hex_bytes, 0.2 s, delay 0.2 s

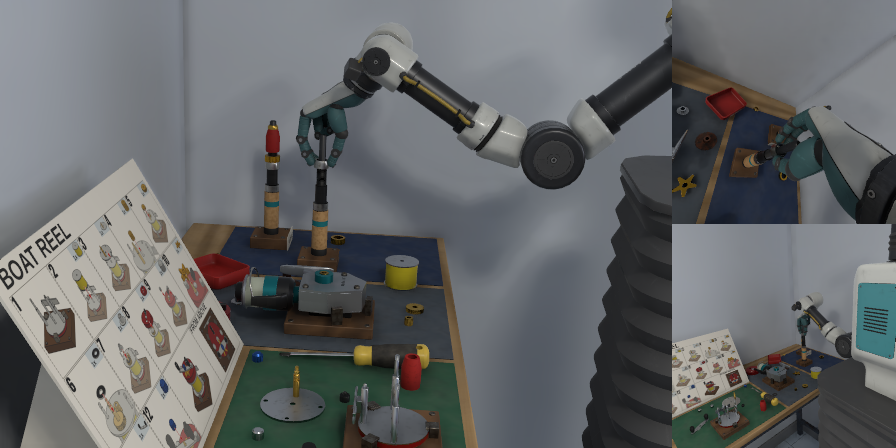R -12 336 1406, 0 100 0, -91 0 40, 18, tips 14 29 124, 23 62 125, 6 62 125, -10 43 56, -22 42 51. Base. Camera 1334, 1 31 95, 100 -4 0

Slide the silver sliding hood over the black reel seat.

7F57EE804800800800F68800800800800800800800800800800800800800800800800800800
